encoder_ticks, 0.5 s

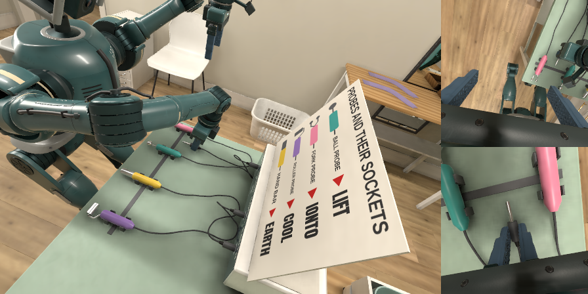R joints 112 10 -113 84 -55 79 69, 435 -3 14, -19 1 -98, 10 100 0, 14. L joints 130 37 -89 87 -57 115 -122, 404 182 278, 0 0 -100, 0 -100 0, 110. Torso joints 256. Base. Camera 532 -544 572, -2 71 -70, 96 22 20
3323,2162,761,2998,1425,2946,2833,14,3531,2469,1032,3039,1402,3358,659,110,256,0,0,2048

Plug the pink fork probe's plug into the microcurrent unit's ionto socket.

3335,2163,774,2990,1432,2972,2806,0,3531,2469,1032,3039,1402,3358,659,110,256,0,0,2048
